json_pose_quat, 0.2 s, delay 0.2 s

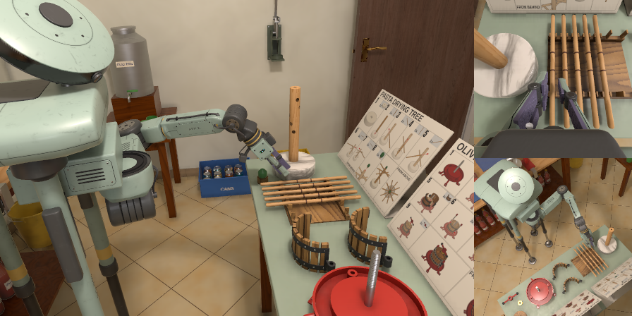R 709 176 78, 61 -12 -78, -20 -98 0, 18. Base. Camera 302 -783 648, 22 86 -45, 96 -28 -5
{"arm": {"position": [0.709, 0.176, 0.078], "rotation": [0.031, 0.940, -0.096, 0.327], "gripper": 0.018}, "base": [0.000, 0.000, 0.000]}

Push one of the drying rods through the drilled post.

{"arm": {"position": [0.712, 0.177, 0.071]}}
